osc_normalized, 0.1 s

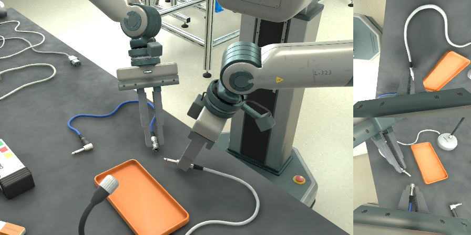R 605 46 31, 33 38 -87, 75 -66 0, 15. L 616 140 30, 11 -36 -93, 96 29 0, 11. Camera 1125 499 608, -64 -48 -60, -60 80 0

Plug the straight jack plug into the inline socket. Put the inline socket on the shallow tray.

[0.069, 0.035, 0.057, -0.003, 0.002, 0.105, 1.00, 0.058, 0.037, 0.057, 0.000, -0.001, -0.045, 1.00]
